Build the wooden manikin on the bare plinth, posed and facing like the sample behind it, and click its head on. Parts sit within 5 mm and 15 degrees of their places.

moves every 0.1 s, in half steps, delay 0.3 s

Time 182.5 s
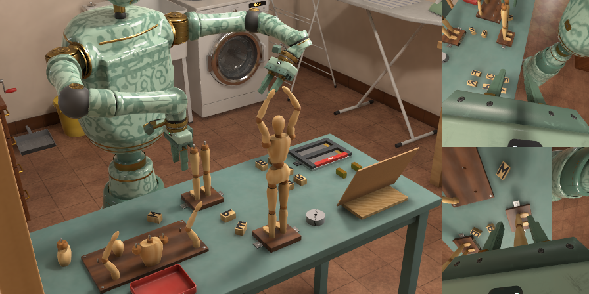C528 R463723629500600502451499587050e397651597 L534696700442571460446503584041e531654785

R419520439498462501500
R419522439498462501505
R420522440498462501500
R419522439498464501500
R419520439498464501500
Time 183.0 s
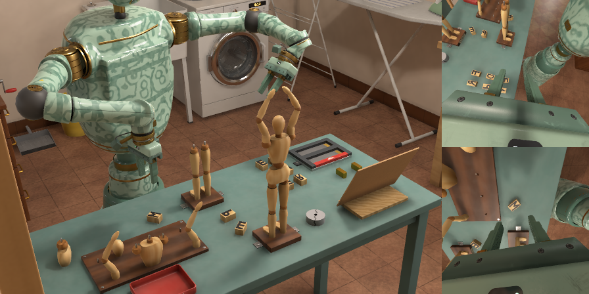C528 R437725612500600501430499571053e371650594 L534696700442571460446503584041e531654785

R419520439498462501505
R420522440498462501500
R420522440498462501500
R420522440498462501500
R420522440500462500505
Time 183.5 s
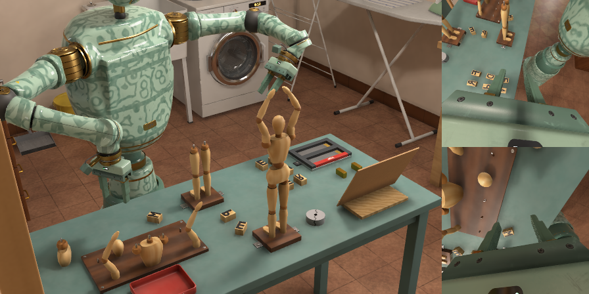C528 R417731597500600501411500545063e347651599 L534696700442571460446503584041e531654785

R420520440500462500500
R424520443498464501500
R429520447498468501500
R442514457498474501503
R461508470498482501500
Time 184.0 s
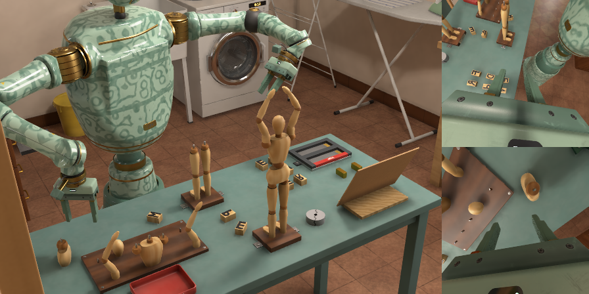C528 R392738579500600501400500507068e332654606 L534696700442571460446503584041e531654785

R478504486498490501500
R494502494
hold
hold
hold
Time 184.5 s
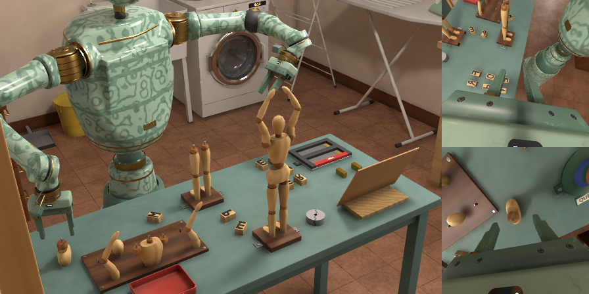C528 R379741569500600500401500485071e328655609 L534696700442571460446503584041e531654785

hold
hold
R501506502500498500500
R504518502
R507536503
R507552503500498500500
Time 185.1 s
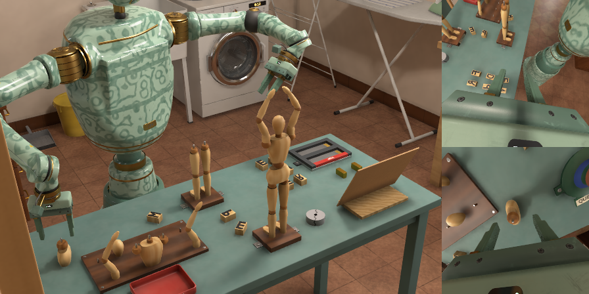C528 R379742568500600500401500485071e328655609 L534696700442571460446503584041e531654785

R504558502
R501556502
R498544501
R498530501
R500522500
